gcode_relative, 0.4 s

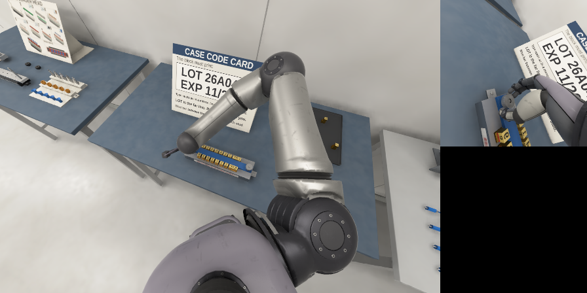R 468 -52 59, -1 0 -100, 97 -23 -1, 33, tips 13 17 104, 20 62 106, 6 62 105, -9 34 55. Base. Head -24 61. Camera 111 -28 644, 45 -20 -87, -41 -91 0

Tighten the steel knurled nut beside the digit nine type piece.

G91 G1 X-0.1 Y0.7 Z-0.5 A0.2 B-0.3 C47.5 S33.1
